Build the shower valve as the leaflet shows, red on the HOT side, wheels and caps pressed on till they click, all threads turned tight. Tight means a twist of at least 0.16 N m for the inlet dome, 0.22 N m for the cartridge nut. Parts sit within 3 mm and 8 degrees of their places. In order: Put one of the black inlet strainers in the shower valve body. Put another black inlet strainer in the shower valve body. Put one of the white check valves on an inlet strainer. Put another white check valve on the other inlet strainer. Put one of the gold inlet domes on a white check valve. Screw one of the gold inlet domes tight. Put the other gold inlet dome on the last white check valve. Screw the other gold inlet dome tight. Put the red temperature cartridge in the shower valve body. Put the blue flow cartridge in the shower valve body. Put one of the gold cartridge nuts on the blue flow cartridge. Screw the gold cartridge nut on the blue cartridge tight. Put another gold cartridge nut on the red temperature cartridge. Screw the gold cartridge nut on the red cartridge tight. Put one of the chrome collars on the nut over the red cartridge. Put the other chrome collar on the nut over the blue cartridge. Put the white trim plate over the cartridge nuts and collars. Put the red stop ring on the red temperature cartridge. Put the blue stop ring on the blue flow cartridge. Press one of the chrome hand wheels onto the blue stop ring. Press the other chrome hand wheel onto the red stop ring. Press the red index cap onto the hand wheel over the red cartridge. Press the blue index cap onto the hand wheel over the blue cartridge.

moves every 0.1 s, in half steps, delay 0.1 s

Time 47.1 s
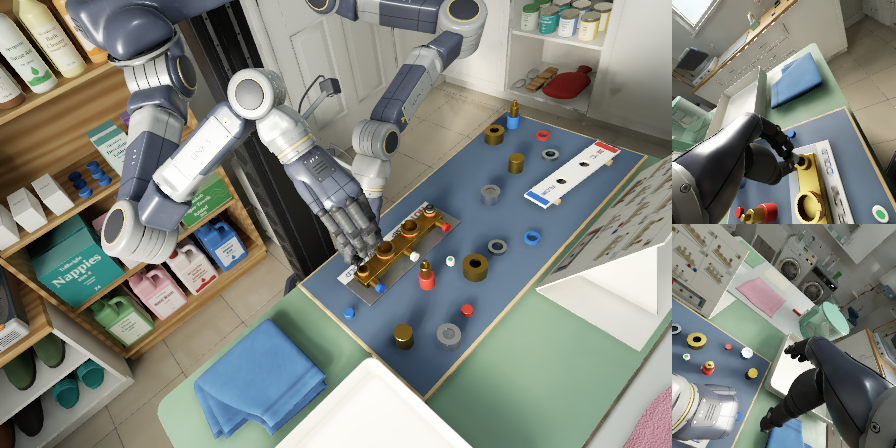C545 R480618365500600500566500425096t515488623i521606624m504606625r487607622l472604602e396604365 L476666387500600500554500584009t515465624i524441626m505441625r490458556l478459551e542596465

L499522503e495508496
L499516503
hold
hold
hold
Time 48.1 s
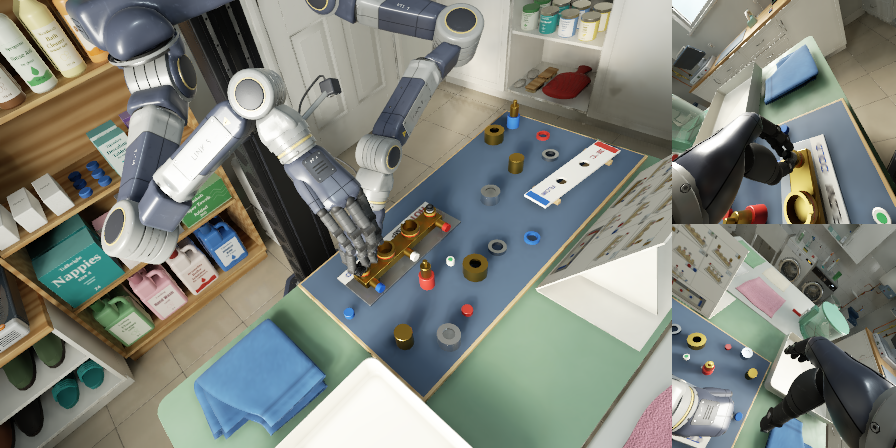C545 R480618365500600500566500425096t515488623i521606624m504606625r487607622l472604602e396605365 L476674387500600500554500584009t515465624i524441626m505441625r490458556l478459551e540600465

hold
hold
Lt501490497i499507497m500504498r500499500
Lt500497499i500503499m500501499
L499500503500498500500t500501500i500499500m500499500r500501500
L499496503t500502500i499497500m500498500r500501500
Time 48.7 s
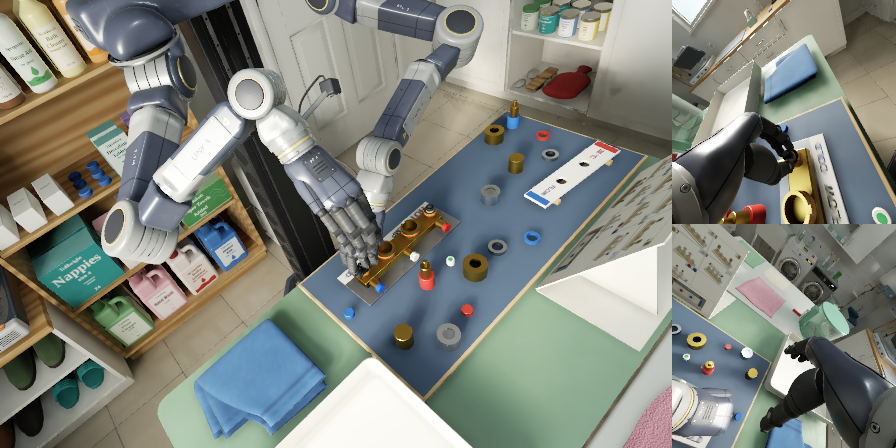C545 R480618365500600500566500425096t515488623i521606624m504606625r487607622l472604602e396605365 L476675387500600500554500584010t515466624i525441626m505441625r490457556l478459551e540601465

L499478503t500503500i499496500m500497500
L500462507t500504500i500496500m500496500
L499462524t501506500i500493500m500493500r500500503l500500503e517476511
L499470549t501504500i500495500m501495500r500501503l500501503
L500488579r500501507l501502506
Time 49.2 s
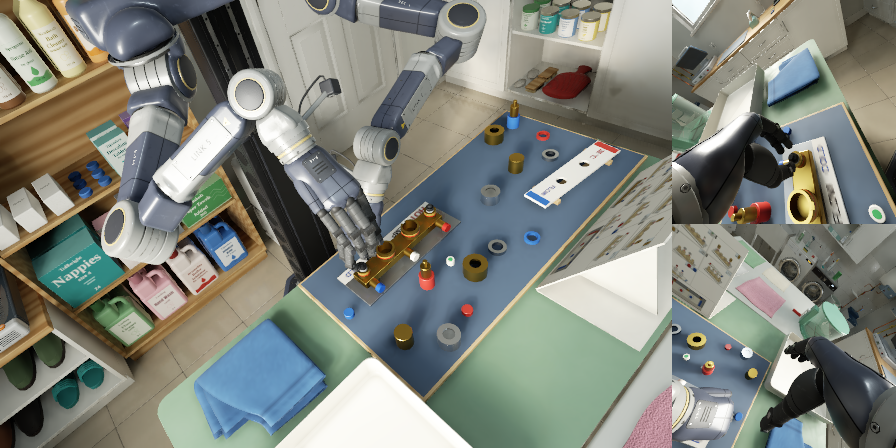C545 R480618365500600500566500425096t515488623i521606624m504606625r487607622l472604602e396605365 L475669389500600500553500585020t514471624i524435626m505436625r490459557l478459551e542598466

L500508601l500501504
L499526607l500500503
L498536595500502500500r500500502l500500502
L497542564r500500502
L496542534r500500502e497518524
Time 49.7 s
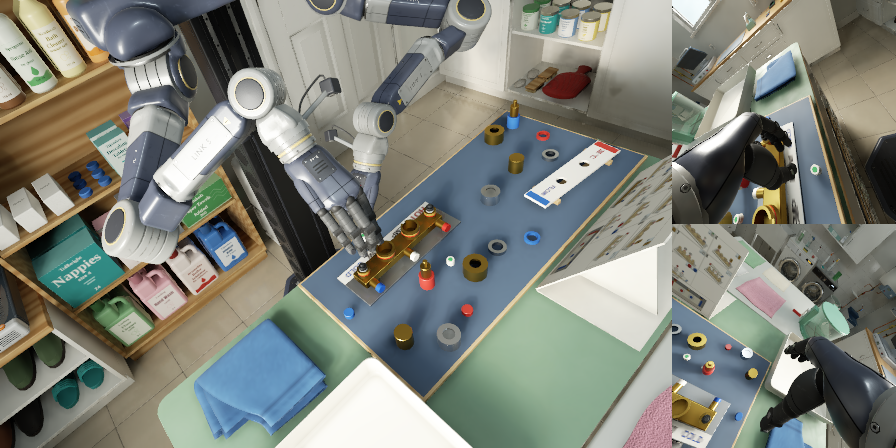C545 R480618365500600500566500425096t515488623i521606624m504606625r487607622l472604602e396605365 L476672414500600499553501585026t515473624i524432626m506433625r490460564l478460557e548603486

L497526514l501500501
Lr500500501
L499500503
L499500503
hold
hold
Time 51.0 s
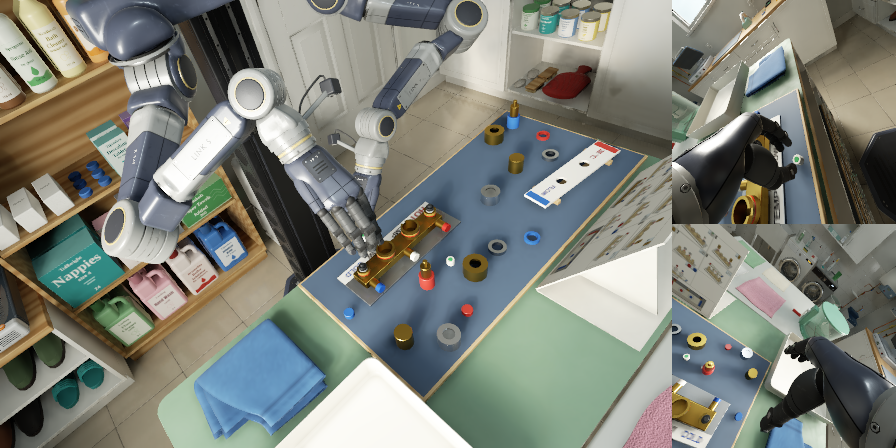C545 R480618365500600500566500425096t515488623i521606624m504606625r487607622l472604602e396605365 L476678418500600500554500584026t515473624i524432626m506433625r490460566l479461559e547606489

L497518502
L497528502
L498534501
L499530503
L499520503
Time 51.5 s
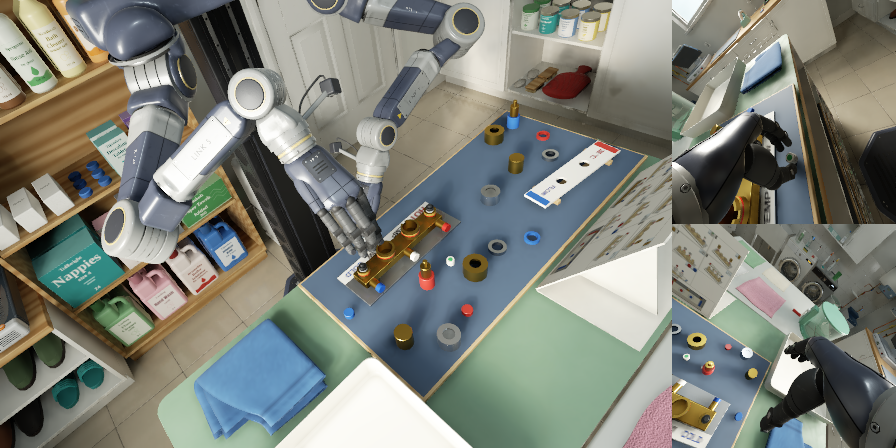C545 R480618365500600500566500425096t515488623i521606624m504606625r487607622l472604602e396605365 L475685418500600500554500584026t515473624i524432626m506433625r490460566l479461559e545610490

L499510503
hold
hold
Lt500497500i500506499m500504500
Lt500496500
Lt500496500i500506500m500504500
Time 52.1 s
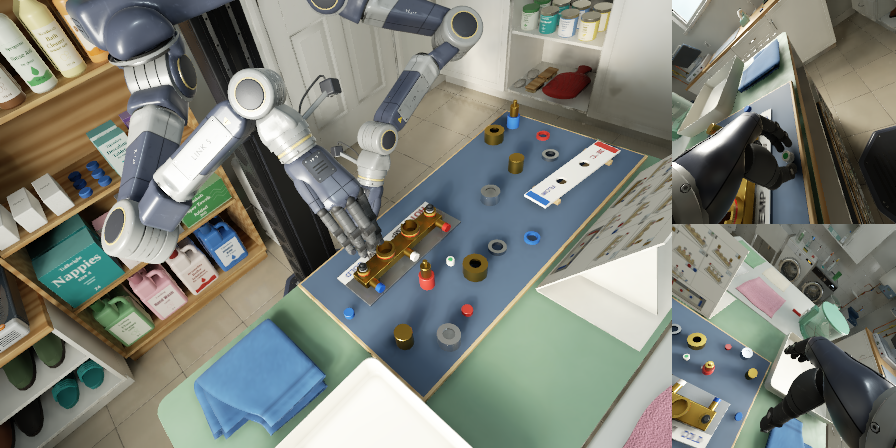C545 R480618365500600500566500425096t515488623i521606624m504606625r487607622l472604602e396605365 L475687418500600500554500584022t515472624i524435625m506435625r490460566l479461559e545611490

L498500501500498500500t500496500i500504500m500505500
Lt500497500i500504500
Lt500497500i500505500m500505500
Lt500496500i500505500m500505500
L499496503t500501500i500505500m500499500
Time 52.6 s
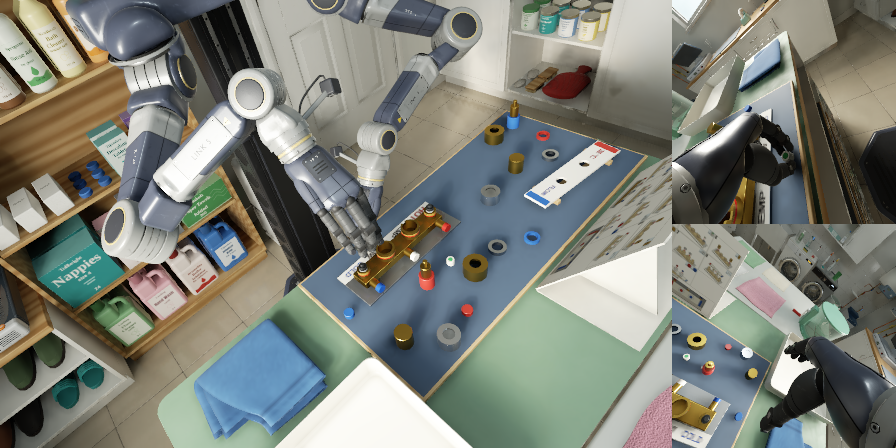C545 R480618365500600500566500425096t515488623i521606624m504606625r487607622l472604602e396605365 L475687418500600500553500585011t515468624i524442626m506441625r490460566l479461559e544612490

L498488501t500496499i499501499m500501499
L499476496t501490497i499502499m500504498r500500498l500500499
L499462474t501486496i499504498m499506498r500500497l500500497
L500450450t501490497i499504498m499505498
L500442428i499505498m500506497r500500497
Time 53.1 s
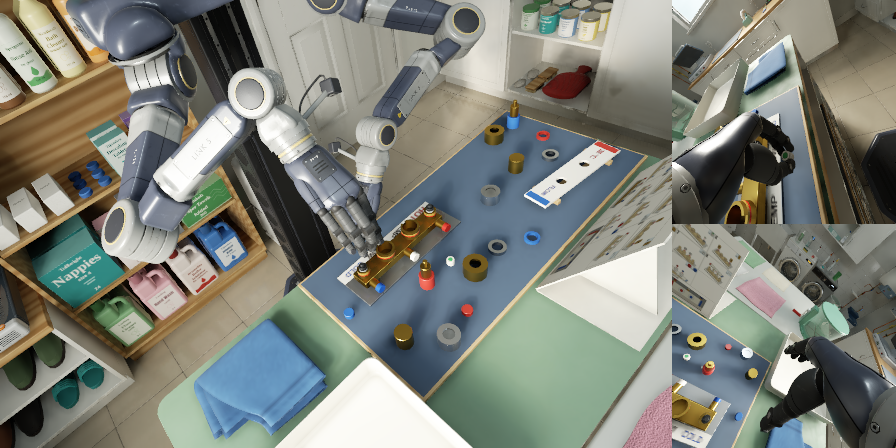C545 R480618365500600500566500425096t515488623i521606624m504606625r487607622l472604602e396605365 L475680414500600500553500585009t516466624i524443625m506441626r490460564l479460557e545609488

L500440413r500500497l501499498
L499442412l501499498e489444418
L498448417500502500500t500491497r500500497l501499498e484452429
L498468436t500490497m499506498l500500498e482476452
L501492461t500489497i499505499r500499497l500500498e487494473
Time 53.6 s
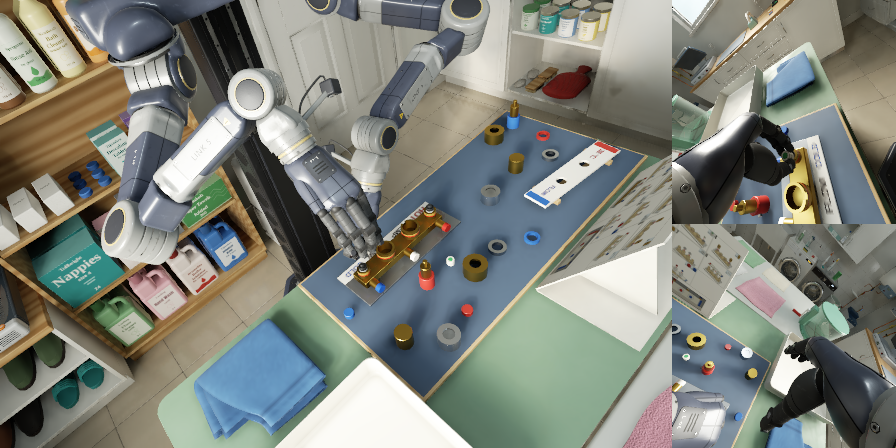C545 R480618365500600500566500425096t515488623i521606624m504606625r487607622l472604602e396604365 L475666391500600501554499584008t516466624i524444625m507441625r490460560l479459554e543596468

L502502484t500488496i499506498m499507497l500500498
Lr500499498l500499498
L499498503r500499498
hold
L499502503
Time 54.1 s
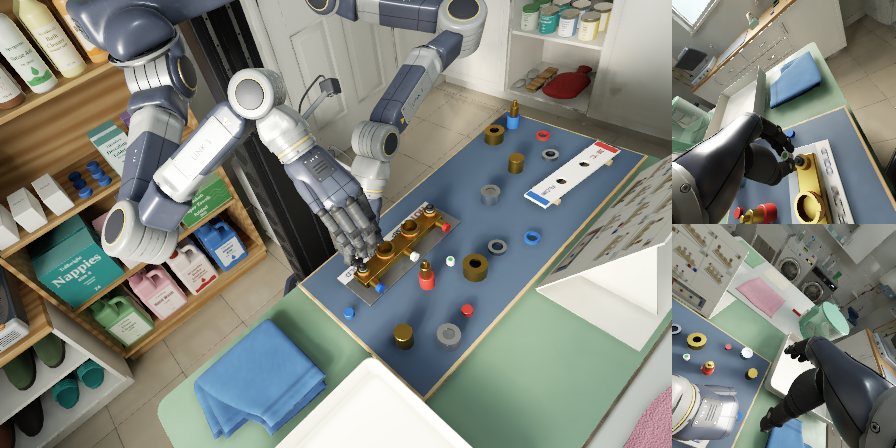C545 R480618365500600500566500425096t515488623i521606624m504606625r487607622l472604602e396605365 L475666387500600500554500584007t516465624i524445625m506441625r490458556l478459551e542595464

L499512506i498504499r499499499
L499524506
L499526506
L499524506
L499514503i499506498m500508497r500499500
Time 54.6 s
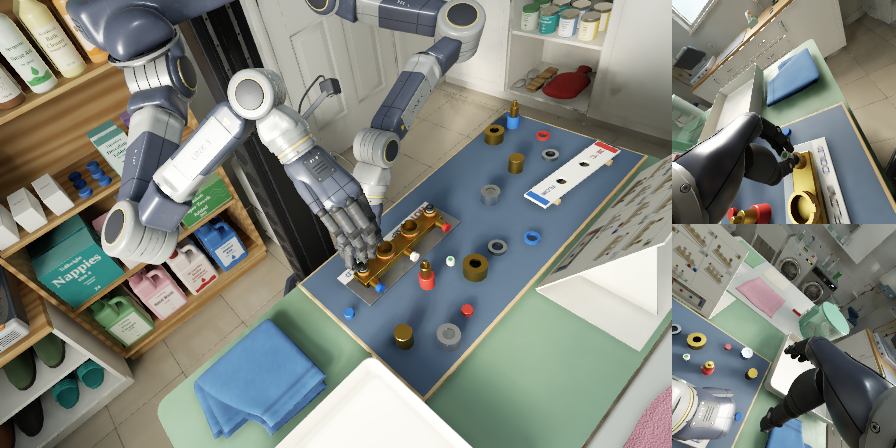C545 R480618365500600500566500425096t515488623i521606624m504606625r487607622l472604602e396605365 L475670388500600500554500584008t516465624i523444625m506441625r490458556l478458551e541598465

hold
Lt499488497
hold
hold
hold
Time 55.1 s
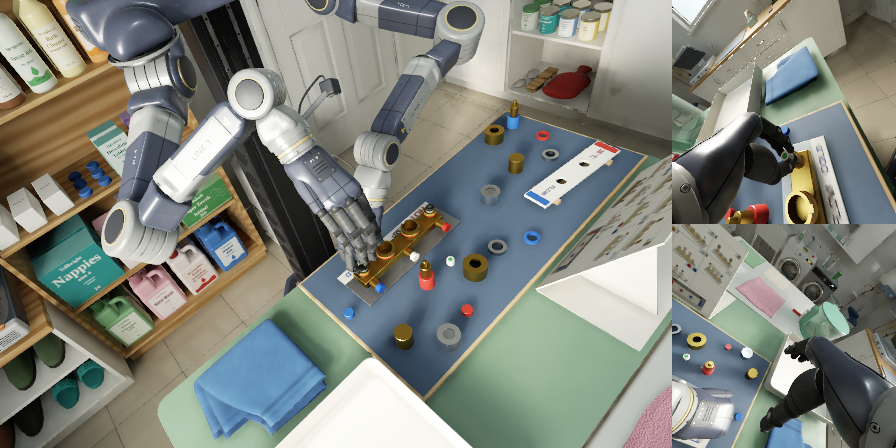C545 R480618365500600500566500425096t515488623i521606624m504606625r487607622l472604602e396605365 L475672388500600500554500584008t515466624i524445625m506441626r490457556l478458551e540599465

L499502503
L499504503
L499504503
hold
hold
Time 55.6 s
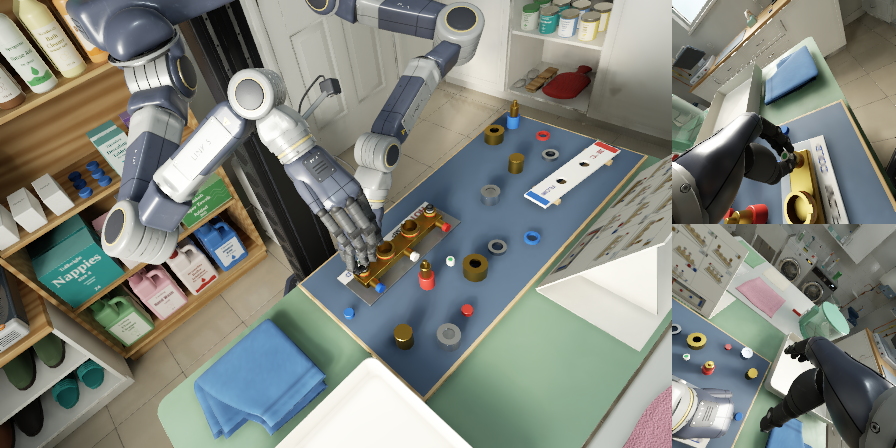C545 R480618365500600500566500425096t515488623i521606624m504606625r487607622l472604602e396605365 L475673388500600500554500584007t515466624i524445625m506441626r490457556l478458551e540599465

Lt500490497i499503499m500506497
Lt500497499i500501499m500502499
L499500503500498500500t500501500i500499500m500499500
L499496503t500502500i500498500m500498500
L499482503t500503500i500497500m500497500
L504470502t500504500i500496500m500496500
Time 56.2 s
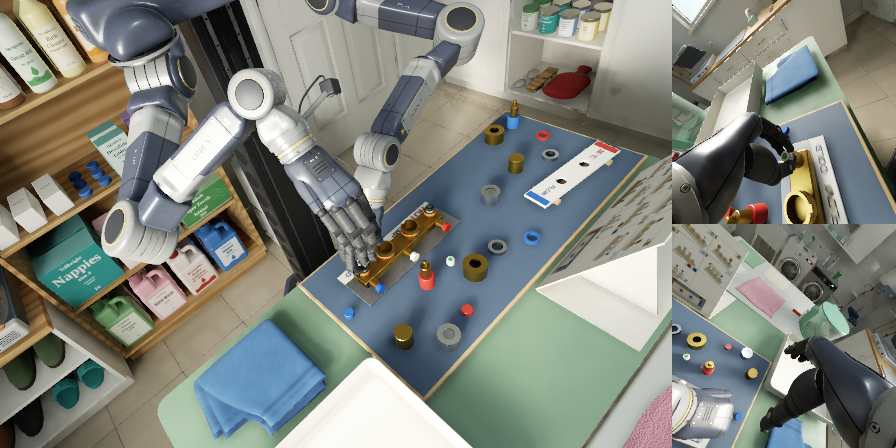C545 R480618365500600500566500425096t515488623i521606624m504606625r487607622l472604602e396605365 L475672388500600500553500585012t515468625i524443625m506439626r490457556l478458551e540600465

L525466505t500507500i500490500m500493500r500502503l500500503e517472511
L552470509500502500500t500504500m500495500r500503504l500501503
L579474510500504500500r500502507l501502506
L599478511500506500500m501500500r500500504l500501503
L606480511500506500500r500500503l500500503
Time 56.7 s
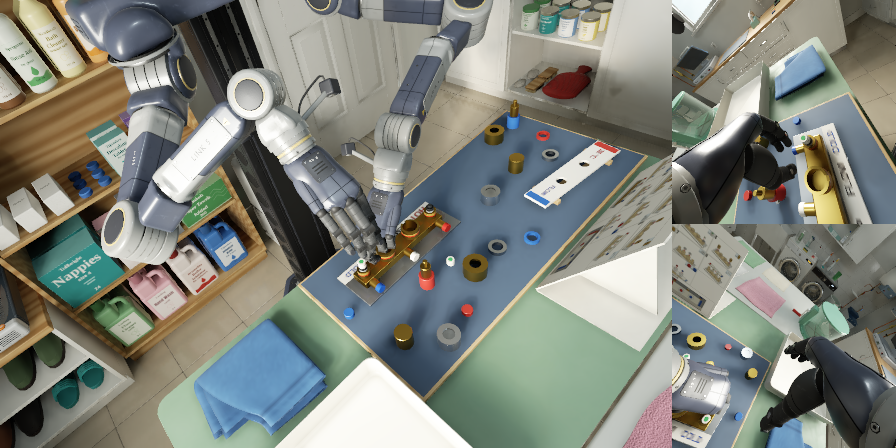C545 R480618365500600500566500425096t515488623i521606624m504606625r487607622l472604602e396605365 L489664389500600500555500584026t515474624i524433625m506432626r490460562l478460556e546594471

L606484511500506500500r500500502l500500502e518502553
L603500511500506500500r500501503e510512544
L596520511r500500502e502524532
L576546509500504500500r500500502l501500501e493538519
L553564508499506498500e486546504
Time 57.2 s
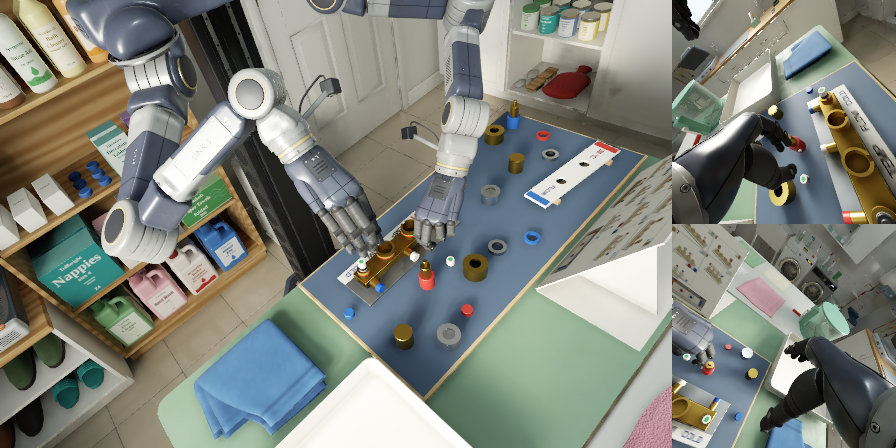C545 R480618365500600500566500425096t515488623i521606624m504606625r487607622l472604602e396605365 L516665391500600500558500581026t515474624i524433625m507433626r490460565l478460558e550596484

L528564503e483542497
L511550502l500501501e486530493
L501526502
L498508504
L499500503500502500500
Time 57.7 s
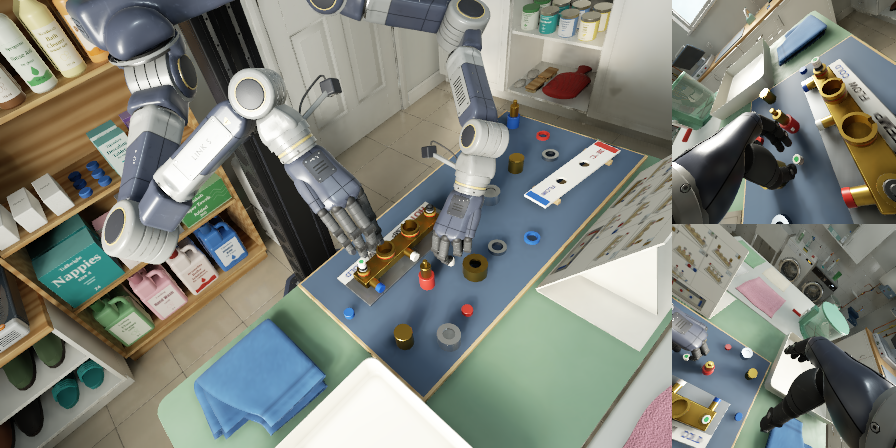C545 R480618365500600500566500425096t515488623i521606624m504606625r487607622l472604602e396604365 L522678392500600500560500580026t515474624i524433625m507433626r490460566l478461560e547605485

hold
L498498501
hold
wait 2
L498496501
hold
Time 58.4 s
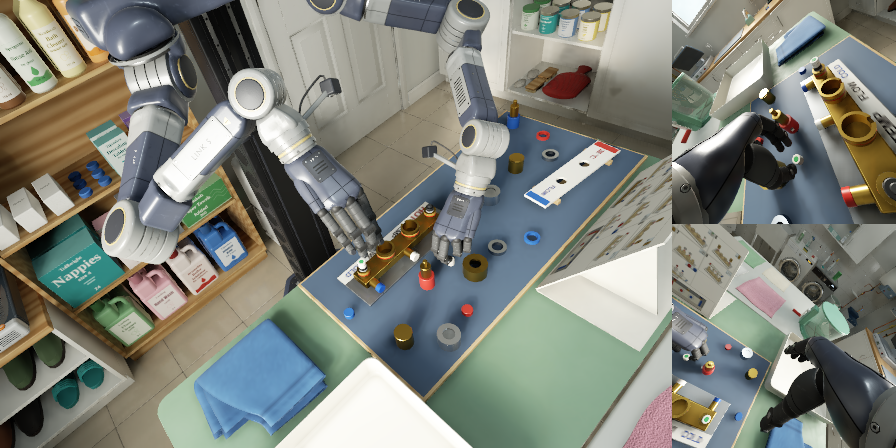C545 R480618365500600500566500425096t515488623i521606624m504606625r487607622l472604602e396605365 L522678392500600500561500579026t515474624i524433625m507433626r490460566l478461560e547605485

hold
hold
L497508502
L497518502
L497528502
L498532501
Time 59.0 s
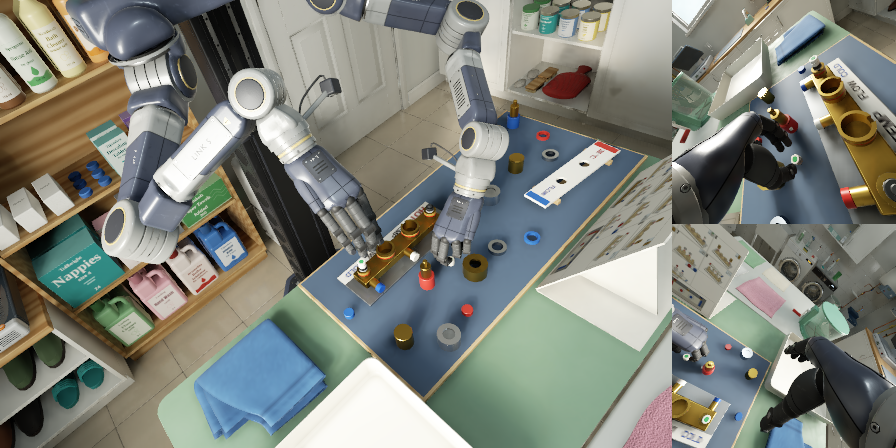C545 R480618365500600500566500425096t515488623i521606624m504606625r487607622l472604602e396605365 L522680392500600500561500579026t515474624i524433625m507433626r490460566l478461560e546606484

L498530501
L498522501
hold
hold
hold
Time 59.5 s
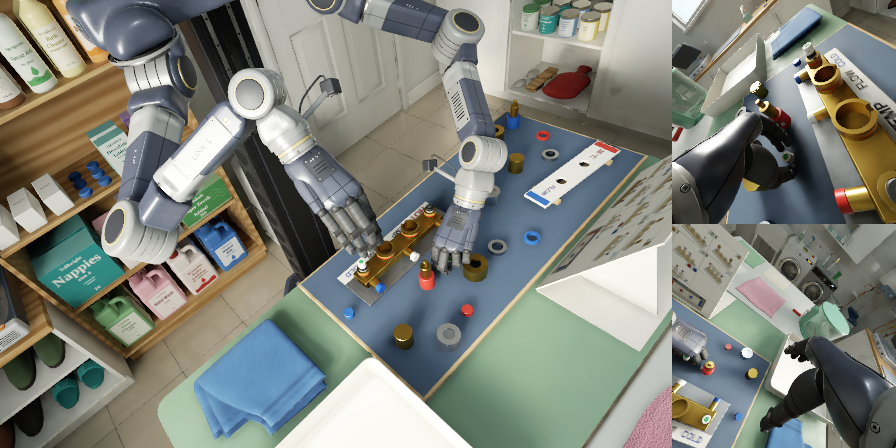C545 R480618365500600500566500425096t515488623i521606624m504606625r487607622l472604602e396605365 L522687392500600500561500579026t515474624i524433625m507433626r490460566l478461560e544610484

hold
L498500501499498498500t500495500i500504500m500505500
Lm500506500
L499498503t500495500i500504500m500506500
Lt500495500i500505500m500506500
